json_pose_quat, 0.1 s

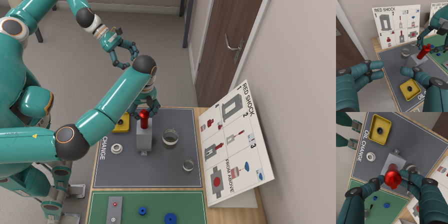R 519 -3 205, -1 0 -100, 88 48 0, 29, tips 0 -23 145, 12 23 146, -12 22 146. L 467 199 275, 74 -35 -58, -43 -90 0, 31, tips 0 25 130, 12 -23 130, -12 -23 131. Base. Camera 543 -592 972, 7 62 -78, 100 -2 7
{"right": {"position": [0.519, -0.003, 0.205], "rotation": [0.004, -0.512, -0.859, 0.001], "gripper": 0.029, "thumb": [0.000, -0.023, 0.145], "index": [0.012, 0.023, 0.146], "middle": [-0.012, 0.022, 0.146]}, "left": {"position": [0.467, 0.199, 0.275], "rotation": [0.103, 0.865, -0.197, 0.449], "gripper": 0.031, "thumb": [0.000, 0.025, 0.130], "index": [0.012, -0.023, 0.130], "middle": [-0.012, -0.023, 0.131]}, "base": [0.000, 0.000, 0.000]}

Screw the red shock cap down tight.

{"right": {"position": [0.518, -0.002, 0.205], "rotation": [0.002, -0.698, -0.716, 0.003], "gripper": 0.014, "thumb": [0.000, -0.013, 0.142], "index": [0.012, 0.015, 0.144], "middle": [-0.012, 0.014, 0.144]}, "left": {"position": [0.466, 0.199, 0.275], "middle": [-0.012, -0.024, 0.131]}}
